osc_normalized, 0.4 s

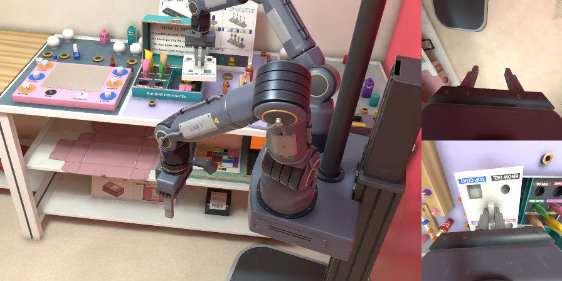R 537 -423 921, -1 0 -100, 94 35 -1, 12. L 310 311 927, 0 0 -100, 0 100 0, 60. Base. Camera -24 1056 1749, 25 -75 -61, -94 -35 5

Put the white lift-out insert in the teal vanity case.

[0.290, -0.014, -0.234, 0.001, -0.006, -0.133, 1.00, 0.002, -0.002, -0.001, 0.000, 0.000, 0.000, -0.09, 0.000, 0.000, 0.000]
